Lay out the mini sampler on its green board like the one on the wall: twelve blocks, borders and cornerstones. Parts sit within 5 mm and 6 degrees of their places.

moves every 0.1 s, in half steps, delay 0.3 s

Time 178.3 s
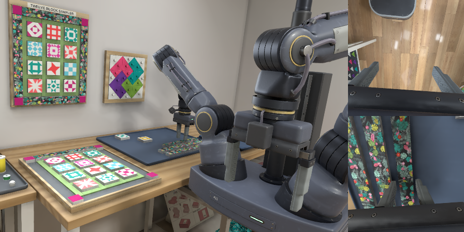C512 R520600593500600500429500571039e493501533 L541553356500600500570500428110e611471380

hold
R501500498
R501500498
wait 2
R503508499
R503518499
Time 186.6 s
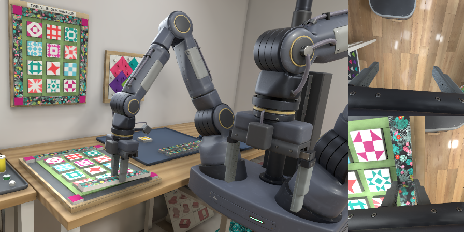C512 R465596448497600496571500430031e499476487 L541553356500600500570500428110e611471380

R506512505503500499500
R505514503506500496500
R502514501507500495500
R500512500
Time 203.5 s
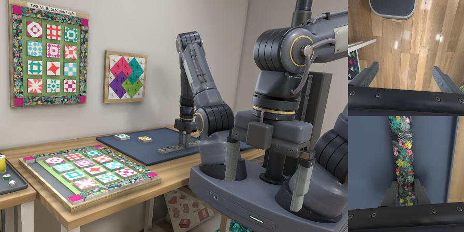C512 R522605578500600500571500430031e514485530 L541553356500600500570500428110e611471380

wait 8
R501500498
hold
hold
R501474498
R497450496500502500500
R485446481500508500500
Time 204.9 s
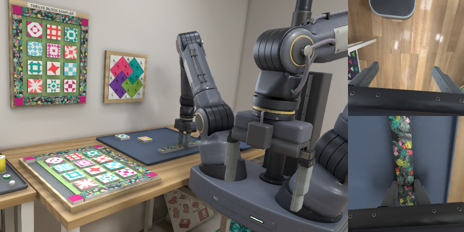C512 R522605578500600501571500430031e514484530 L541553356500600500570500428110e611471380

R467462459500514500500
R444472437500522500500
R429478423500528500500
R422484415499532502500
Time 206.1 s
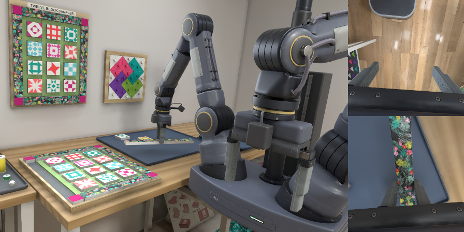C512 R489592541499600501533501405031e520470505 L541553356500600500570500428110e611471380

R419498411499534502500
R421498412499534502500
R421498412499534502500
R419498411499534502500
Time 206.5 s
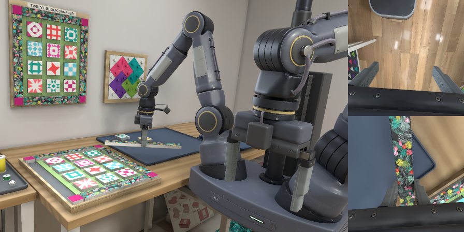C512 R472591523499600501510501401031e517471506 L541553356500600500570500428110e611471380

R423500413499532502500
R421500412499534502500
R419500411501534503500e434532494
R421502412501532503500
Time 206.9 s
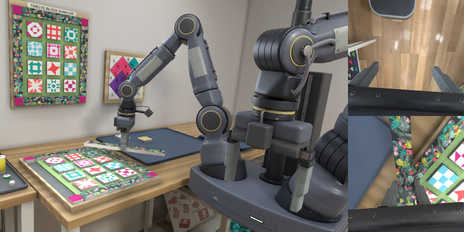C512 R455591505499600502487501401031e507475507 L541553356500600500570500428110e611471380

R422502410499532502500
R423502413499534502500
R422502415499534502500
R419506411498532504500
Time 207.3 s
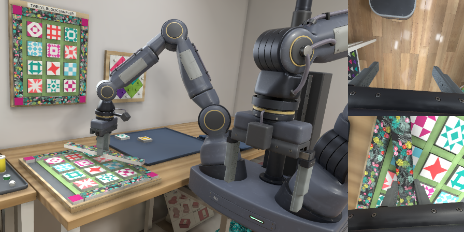C512 R439592486499600502465502406031e493483504 L541553356500600500570500428110e611471380

R424506414500530504500
R432508422501528503500
R441508433499524502500
R457510452499518502500
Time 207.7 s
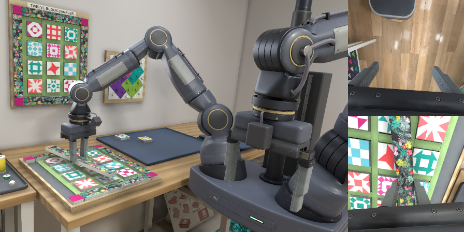C512 R422593468498600502445501417031e480491494 L541553356500600500570500428110e611471380

R470510470499512502500
R486506484499506502500
hold
R503496499
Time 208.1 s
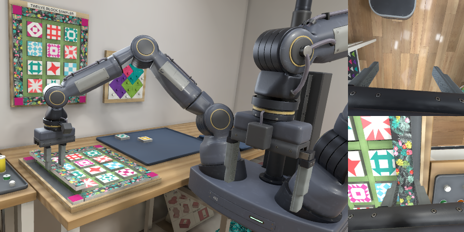C512 R411595456498600503432501427031e473499485 L541553356500600500570500428110e611471381

hold
hold
hold
hold
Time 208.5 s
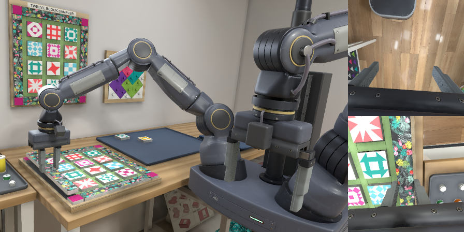C512 R409596454497600503431500428031e472500485 L541553356500600500570500428110e611471381

R504496502
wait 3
R502506501500502500500
R502514501
R503516499e493512501
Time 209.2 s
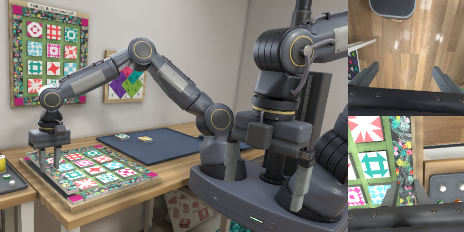C512 R410596455497600503431500428031e472500485 L541553356500600500570500428110e611471381

R506512496e495508502
R506512496498500499500e494510504
R505514498497500496500
R504516497497500496500
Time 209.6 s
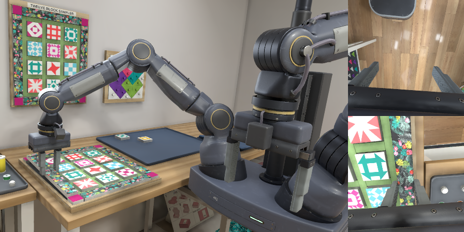C512 R410599454498600503430500428031e471501485 L541554356500600500570500428110e611471381

R504512497
R504506497498500499500
hold
hold
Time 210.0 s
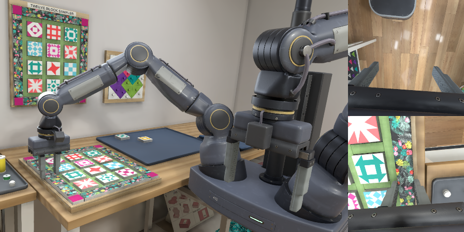C512 R410602454500600501430500428031e470503486 L541553356500600500570500428110e611471381

R502498501500500500500
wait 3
R503498499500500500510
R503498499500500500508
hold
hold
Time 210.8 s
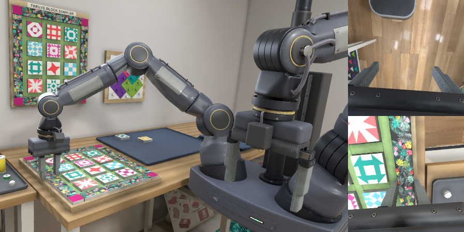C512 R410602454499600501430500428031e470504486 L541553356500600500570500428110e611471381

hold
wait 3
R503482499498500499500
R505464498498500499540
R511446492498498499540
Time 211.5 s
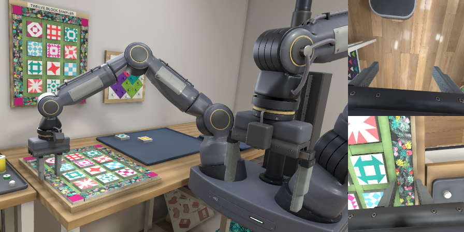C512 R410602454500600501430500428039e470504486 L541553356500600500570500428110e611471381

R521436484500494500540
R538430463500488500540
R559430444500482500540
R574438432500478500540
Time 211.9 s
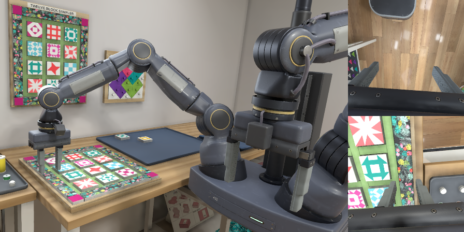C512 R411593453500600500431500427050e473499486 L541553356500600500570500428110e611471381

R579448425500476500531
R584458421500474500500
R584466421500474500500e523478485
R585470417500472500500e518484482
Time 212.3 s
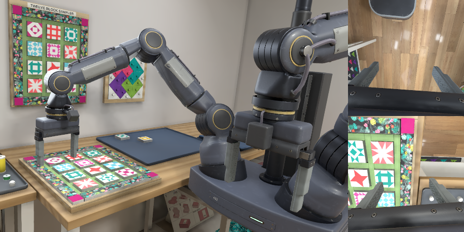C512 R425580440500600500443500418108e481490484 L541553356500600500570500428110e611471381

R587474418500474500500
R586476420500474500500
R584478421500474500500
R574484427499476497500
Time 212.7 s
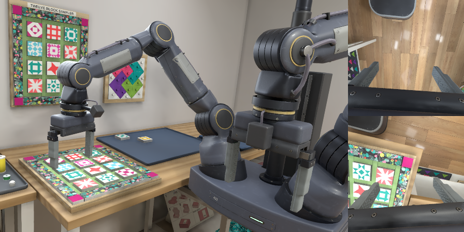C512 R442575423500600500459500409110e486485480 L541553356500600500570500428110e611471381

R567488437499480497500
R548490457500486500500
R536492468500490500500
R519496485500494500500
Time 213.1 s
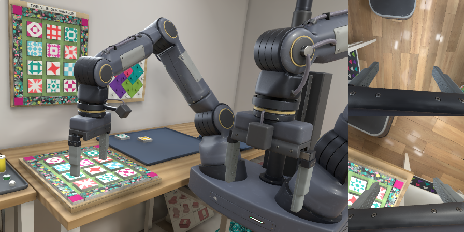C512 R457571408500600500475500403110e488484474 L541553356500600500570500428110e611471381

R507498495
hold
hold
hold
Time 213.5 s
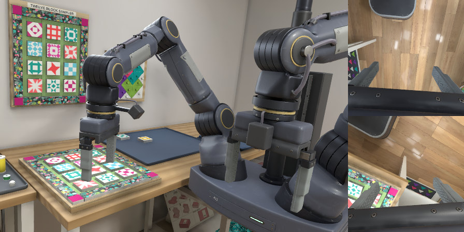C512 R462570404500600500480500402110e489484472 L541553356500600500570500428110e611471381

hold
R501500503
hold
hold
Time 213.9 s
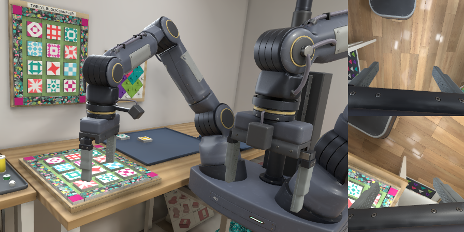C512 R462570403500600500480500402110e489484472 L541553356500600500570500428110e611471381

hold
hold
hold
hold
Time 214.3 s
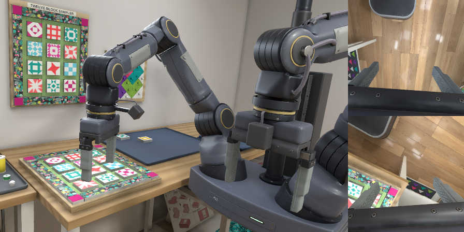C512 R461570404500600500480500402110e489484472 L541553356500600500570500428110e611471381

done
